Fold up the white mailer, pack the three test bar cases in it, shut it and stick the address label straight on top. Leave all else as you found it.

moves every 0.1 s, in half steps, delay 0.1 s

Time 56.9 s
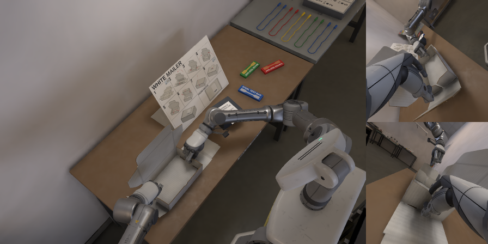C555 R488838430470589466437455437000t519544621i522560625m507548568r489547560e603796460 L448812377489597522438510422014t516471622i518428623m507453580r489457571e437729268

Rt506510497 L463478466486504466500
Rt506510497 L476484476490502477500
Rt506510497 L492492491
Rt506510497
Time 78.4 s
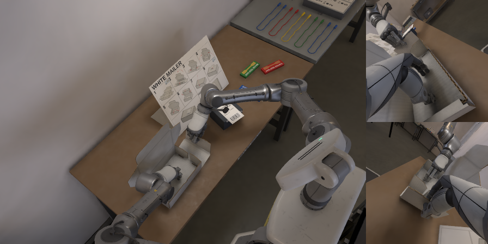C555 R496827451494600493439491421000t518542622i520556622m507548572r489545563e599777473 L465841404494599508436502424063t512489634i526409635m507410635r489457571e436742312

R469454458514500488500t502520490i503482488r500501499 Lt500498500i500500501m500501500
R462460451517500485500t502521490m500500499 Lt500493499i500503500m500504499r500500498
R459470445518500486500t503522489i504481487 Lt501487499i500506500m500506499r500500497
R459482445517498488500t503523489r500500499 Lt501485499i500507500m500506499r500500497
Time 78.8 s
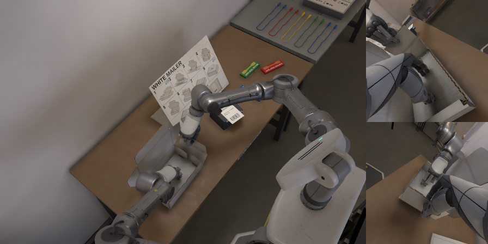C555 R490817443504600505439506421000t518542622i520556622m507548570r489546562e589772474 L465841404494599508436502424062t512489634i526408635m507412635r489457570e436742312

R462490451514498488500t503523488i504480486m500501499 Lt501488499m500502500r500500497
R466498456512500491500t503524488i505479485 Lt500493499i500506500m500499500r500500497
R468504460508500493500t503525487 Lt500497500i500505501m500497501r500500497
R478506473504498495500t503526487i505478484m500500499 Lt499500500i500504500m500497500r500500497
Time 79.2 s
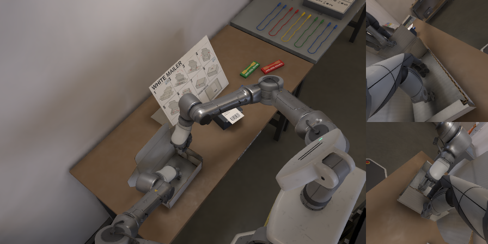C555 R483815433511598516440519423000t518541621i520556622m507549569r489546561e574770472 L465841405494599508436502424055t513484633i526409635m507415634r489457566e436742312

R493508492t502523489i504480486r500501499 Lt499501500i500503500m500497500r500499498
R519506525489500507500t501510496i502491495r500500499 Lm500498500r500499500
R543506556479500517500t500499500i499500500m500500501r500499500 Lt499502501r500499502
R548510562476498517500i499500500r500499501 Li500503501r500500503
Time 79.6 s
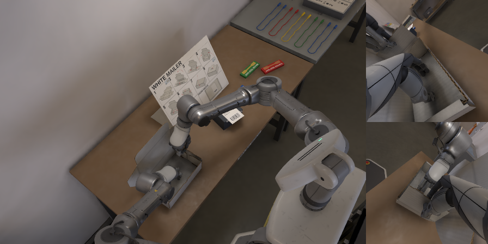C555 R484815434510599513439516422000t518541621i520556623m507549569r489546561e573770471 L465841405494599508436502424057t513484633i526408635m507412635r489456565e436742312

R538514549479498514500t500499500i500501500 Lt499503501
R527514536482500514500i500501500 Li500502501m500499500r500501502
R524512531482500514500t500498500i500503500 Lr500500502
R521512529483500512500t499493500i499508500m500499502r500500502 Lr500500502
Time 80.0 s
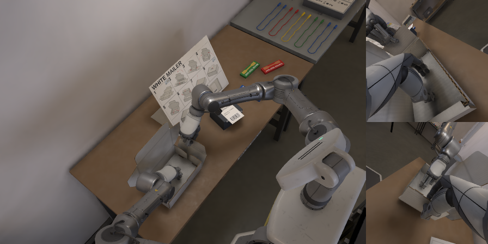C555 R491818444498600498439497421000t518539621i520558623m507549570r489545562e590772474 L465841405493599508436502423058t513484634i526409635m507411635r489456568e436742312

R517512524483500512500t498490500i498512500m500499505r500499505
R514510518482500514500t498490501i498511501m499500506r500499506
R513508515482500514500t499495501i499507501m499500506r500499506 Li500501500
R512488514485500509500m499499505r500499505
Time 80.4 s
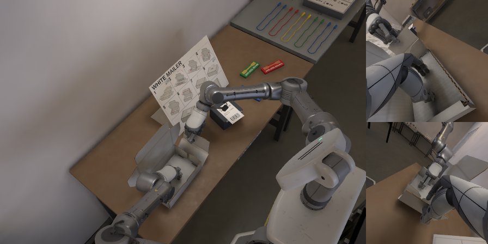C555 R494820448488598485441480422014t516529622i518570623m507548575r489544567e599776473 L465841405493599508436502423058t513484634i526409635m507411635r489456569e436742312

R510464513492500504500t500501500m500500502e512484507 Lr500500501
R510450513496500502500m500500502e510472513
R512448514496500502500m500500502
R531460522504500495500
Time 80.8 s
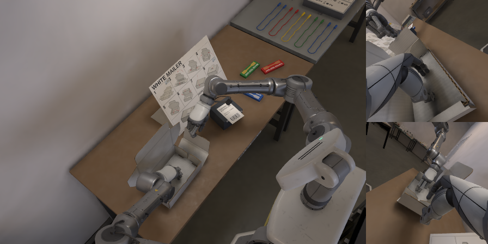C555 R497812451484596479441473423014t516529622i518572624m507547579r489543571e603773474 L465841405493599508436502423058t513484634i526409635m507411635r489456570e436742312

R552474531514500488500
R544488524514500488500
hold
R500500500
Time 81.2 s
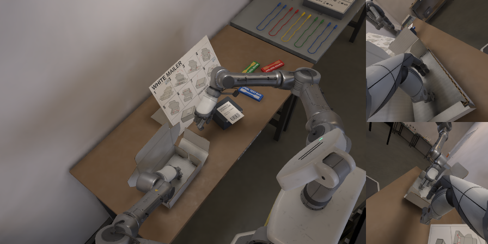C555 R506807457489598486440482422014t516529622i518572624m507547580r489543571e609766476 L465841405493599508436501423058t513484634i525409635m507411635r489456570e436742312

hold
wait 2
Ri500501501
Rt499495505i500508507m500501508
Rt496482512i501521512m499506529
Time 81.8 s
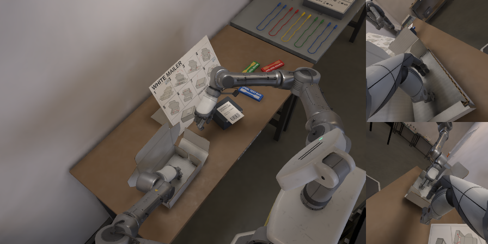C555 R505807457489598486440483422015t516529622i518573625m507547580r489543571e609766477 L465841405493599508436501423058t513484634i526409635m507411635r489456570e436742312

Rt494469511i504532510m499533549
Rt494468505i506529503m500558544
Ri505515499m502552524
Ri504507499m500532505
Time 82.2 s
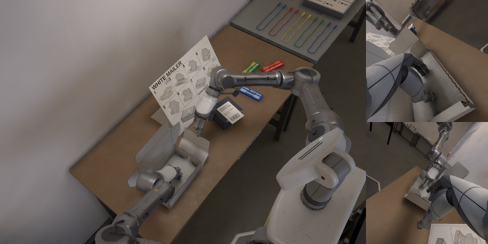C555 R505808457490598486440483422086t510496635i523608636m506589634r489543571e609766477 L465841405493599508436501423058t513484634i526409635m507411635r489456570e436742312

Rt499496499m501515500
hold
hold
R507506508t501503500i500499500m500495500
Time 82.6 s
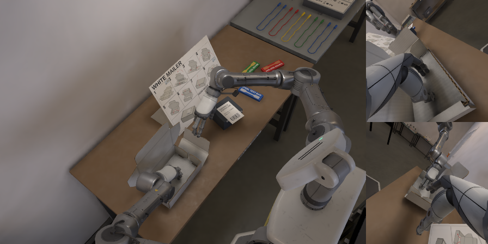C555 R505808457489598486440483422104t509490633i526611635m507612635r489543571e609766477 L465841405493599508436501423058t513484634i526409635m507411635r489456570e436742312

R514512518t501507501i500496500m500491500
R515516519t502510501i500493500m500489500
R512520514t502510500i500494499m500489500
R510520513499500502500t502510500m500489500
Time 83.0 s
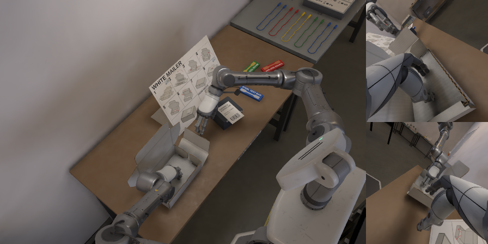C555 R508810460489598486440483422088t510499634i525603637m507602635r489543571e611766476 L465841405493599508436501423058t513484634i526409635m507411635r489456570e436742312

R510520513t502510500i500496499m500489500
R505524506498500503500t502510500i500493499m500489500
R498532496495500504500t502511500i500491500m500495500
R488544486488500509500t501508500i500490500m500495500
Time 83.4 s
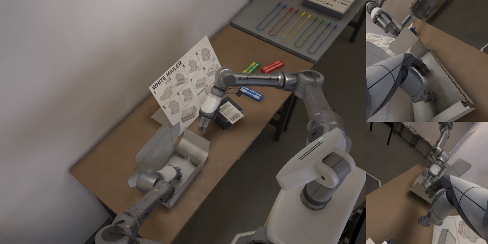C555 R510816462487598484441480422064t512511634i525595635m507588635r489543571e613769475 L465841405493599508436501423058t513484634i526409635m507411635r489456570e436742312

R481552475482500514500t500503500i501494500m500496500
R476536469481500515500t500502500i501496500
R475510468483500512500i500495500
R474498465485500513500t500506500i499496500m500497500
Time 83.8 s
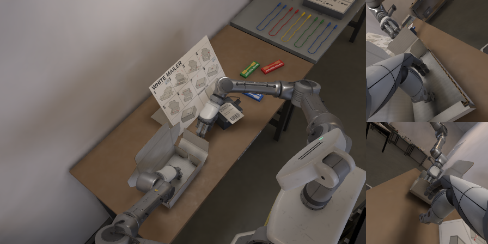C555 R505824457479593472443465426052t513517634i526587635m507584635r489543571e612778471 L465841405493599508436501423058t513484634i526409635m507411635r489456570e436742312

R474496465485500513500t501514498i499493499m500493498r500500497e487524487
R473494464487500510500t500499500i500499500m500501500r500500501
R469490461488500509500t499495500r500500501
R469490458489500507500m500506502
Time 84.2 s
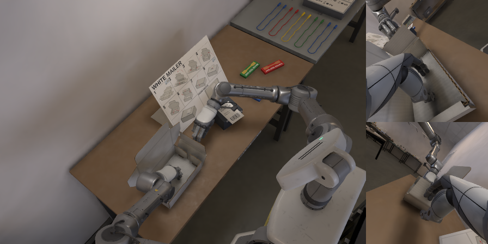C555 R499822449471588462447452430042t514523634i525582635m507580635r489543570e609783468 L465841405493599508436501423058t513484634i526409635m507411635r489456570e436742312

R471492462492500507500m500504501
R473494464
R474496465
R476500466
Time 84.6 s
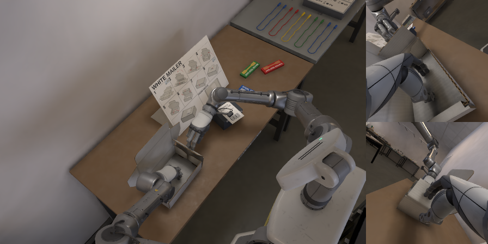C555 R493821441468585458449447432050t513518634i525583635m507585636r489543571e605787466 L465841405493599508436501423058t513484634i526409635m507411635r489456570e436742312

R478502470
R486500482
Rm500501499
R498500499
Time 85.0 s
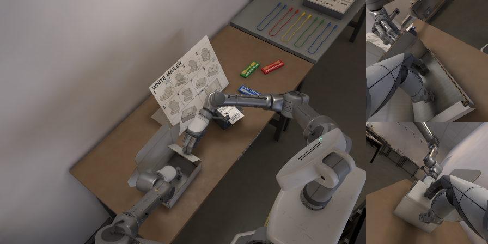C555 R490821436468585458449447432050t513518634i525583635m507585636r489543571e602789465 L465841405493599508436501423058t513484634i526409635m507411635r489456570e436742312

Rm499500500
Rm500499500
Ri500501500m500498500
hold
R497500498
hold
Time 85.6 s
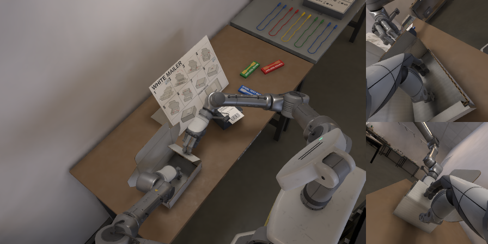C555 R490821436468585458449447432050t513518634i525583635m507584635r489543571e602789465 L465841405493599508436501423058t513484634i526409635m507411635r489456570e436742312

hold
hold
R480512477
R464524459501500498500e466512491
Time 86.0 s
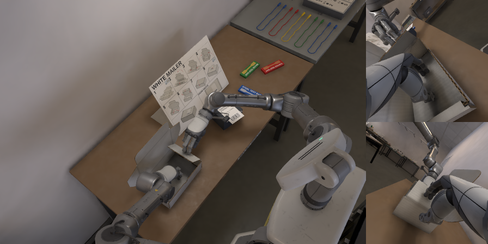C555 R489821436468585458449447432049t513518634i525583635m507584635r489543571e602789465 L465841405493599508436501423058t513484634i526409635m507411635r489456570e436742312

R467524464511500489500
R483518479525502481500i501502500
R493516489530502478500i500501500
R495518491530500478500t500501500i500498500m500499501
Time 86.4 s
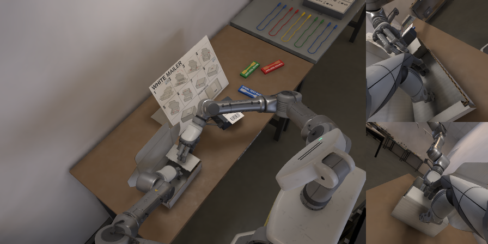C555 R484826430476592468444460427050t513518634i526584635m507583635r489543571e595788466 L465841405493599508436501423058t513484634i526409635m507411635r489456570e436742312

R495520494529500479500t500505500m500499500
R496520495528500481500t500508500i500496500m500497500r500500498
R498516499522500484500t500506500r500500497
R499514502517500488500t500506499i500496500m500496500
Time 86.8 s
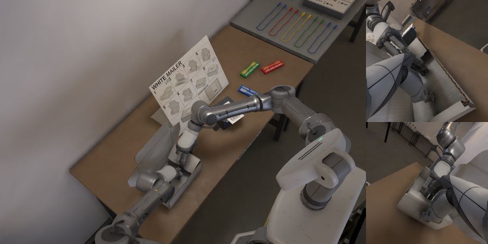C555 R484831430490599488440484421043t514522634i526581635m507582635r489544570e588782469 L465841405493599508436501423058t513484634i526409635m507411635r489456570e436742312

R500510503512500491500t500505499i500496500m500496500
R500508503509500492500t500505499i499496499m500496499
R500506503506500495500t500504499i499496499m500496499
R500506503505500496500t499504500m500497500
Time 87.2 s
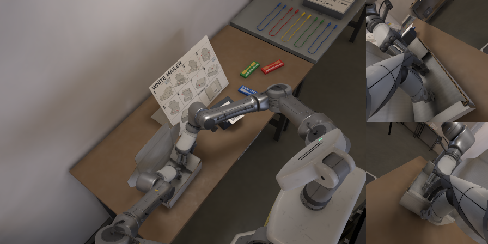C555 R484833431497600496439495421035t515526633i525577635m507578634r489543568e585780469 L465841405493599508436501423058t513484634i526409635m507411635r489456570e436742312

R500504503505500496500t499504499i500498500
R499502502506500495500t499504500i500497500m500497500r500501499
R499502502511500493500t499502500
R499500502512500491500t498502500i500497500m500496499
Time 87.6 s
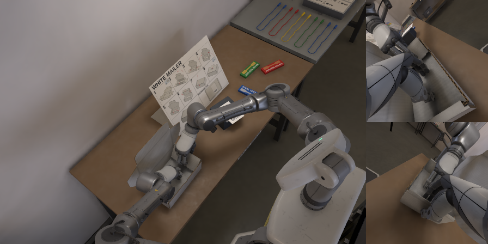C555 R485834432500600500439500420030t515530633i525576635m507576635r489544568e583780469 L465841405493599508436501423058t513484634i526409635m507411635r489456570e436742312

R500500500512500491500t498502500i500496500
R498500499512500491500t500503500i500497500
R498500499512500491500
R498502499512500491500t500503499i500496499m500496500
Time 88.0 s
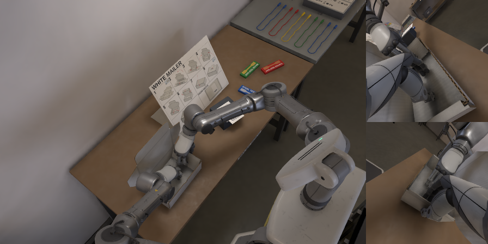C555 R485834432507599509440511421027t516532633i526574635m507574634r489544568e579778469 L465841405493599508436501423058t513484634i526409635m507411635r489456570e436742312

R500502497512500491500t500503499
R500502497511500493500t500503500
R498504499509500492500t500503500
R500504500508500493500t500503500
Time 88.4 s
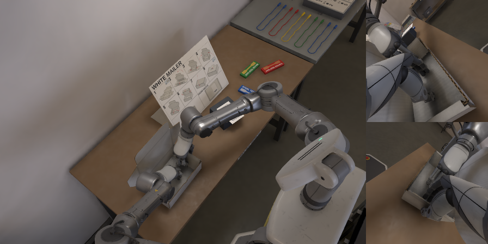C555 R485834432512598516441520422024t516533634i526573635m507573635r489544568e575776469 L465841405493599508436501423058t513484634i526409635m507411635r489456570e436742312

R501506498508500493500t500503499
R501506498508500493500t500502499
R500506500506500495500t500503499
R500506500505500496500t500503499
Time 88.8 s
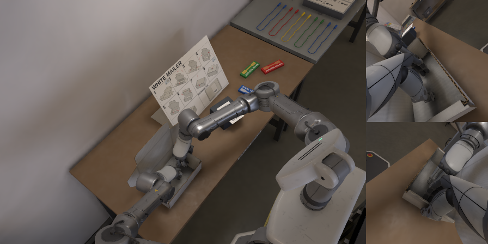C555 R485834432516596522442527423024t516532633i526572635m507573635r489544568e572775468 L465841405493599508436501423058t513484634i526409635m507411635r489456570e436742312

R500506500505500496500t500503499
R500508500504500495500t500504499
R502508501504500495500t500505499i499498500m499497500
R502508501505500496500t500507498m499496499
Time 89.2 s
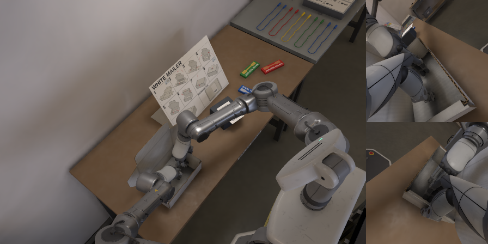C555 R485835432519595524442531424024t516532633i526571634m507573634r489544568e570775468 L465841405493599508436501423058t513484634i526409635m507411635r489456570e436742312

R500508500505500496500t500507498r500500499
Rt500508498i500498500m500496499
R500508500502500497500t500509498i500497500m500496499
R500508500505500496500t500510497i500497499m500495499
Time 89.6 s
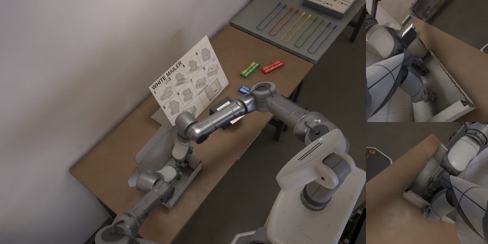C555 R485835432520594527443533425022t516533633i525570635m507572634r489544567e569775467 L465841405493599508436501424058t513484634i526409635m507411635r489456570e436742312

R500508500505500496500t500513497i500496499m500494499r500500499
R500508500505500496500t500514496i500496499m500494499
R502508501504500495500t501515496
R502506501504500495500t501516495i499495499m500493498r500500499
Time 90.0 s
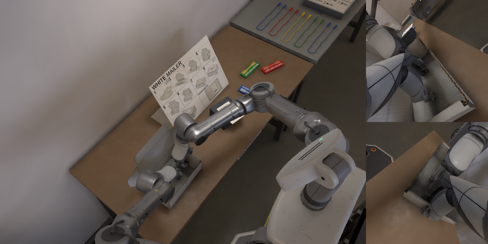C555 R485835432522593530444537426020t516533633i526568634m507570634r489544566e567775467 L465841405493599508436501424058t513484634i526409635m507411635r489456570e436742312

R501508498504500495500t501517495
R501508498505500496500t501517495i499494499m499491498
R501508498505500496500t501518494i499493498m499491497
R501508498504500495500t501519494r500501499
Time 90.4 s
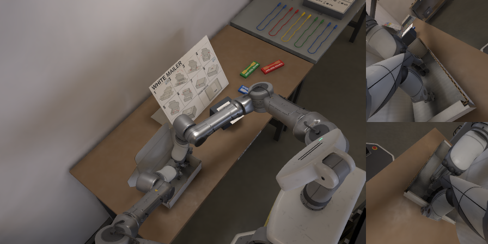C555 R485836432524591532444540427018t516535633i525568634m507569635r489544565e566774467 L465841405493599508436501424058t513484634i526409635m507411635r489456570e436742312

R502506501504500495500t501520493i499493498m500491496
R502506501506500495500t501521493
R501508498509500495500t501521493i499492498m500490496r500500499
R501508498511500493500t500521493m499489496
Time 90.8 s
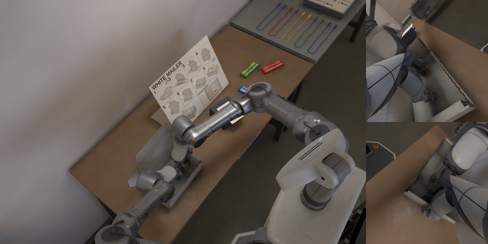C555 R485836433526590535445544429016t516536632i525567634m507569634r489545564e564774466 L465841405493599508436501424058t513484634i526409635m507411635r489456570e436742312

R503508500509500492500t500522492i499491497m499488495
R503508500509500492500t500522492i499490497r500500499
R500506500508500493500t500522492m499487495
R501506498t500523491i498489496m499487494
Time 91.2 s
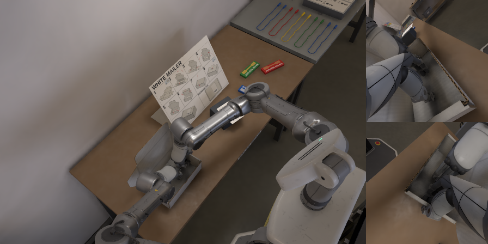C555 R485836433530587539447549431014t517538632i526567634m507569634r489545563e562773465 L465841405493599508436501423058t513484634i526409635m507411635r489456570e436742312

Rt500523491m499486494
Rt500524491i498488496r500501499
R501504498502500497500t500525490m499485493
R501502498492500507500t499521492i499489496m500487494r500501498
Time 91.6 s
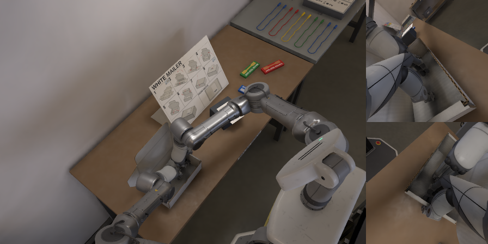C555 R486836433530587539447549431013t517538631i525567634m506569634r489546562e562773465 L465841405493599508436501423058t513484634i526409635m507411635r489456570e436742312

R501498498481500515500t498517494i499491497m500488495
R501494498475500519500t498513496i499493498m500492497
R501490498474500520500t497511497i499496499m500495499
R501490498473500522500t497513496i499495499m500495499
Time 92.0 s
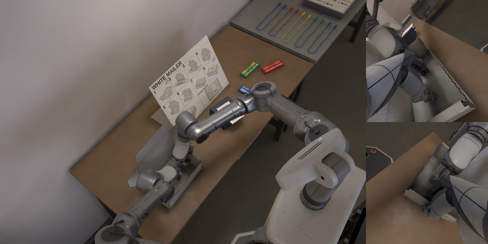C555 R485835433519595525442531424010t517538632i525564634m507565633r489546561e569775468 L465841405493599508436501423058t513484634i526409635m507411635r489456570e436742312

R500490500470500522500t498514496i500496499m500497500
R502492501470500522500t497513496
R502494501472500524500t497514496i500497500
R502496501474500520500t497514496m500497499
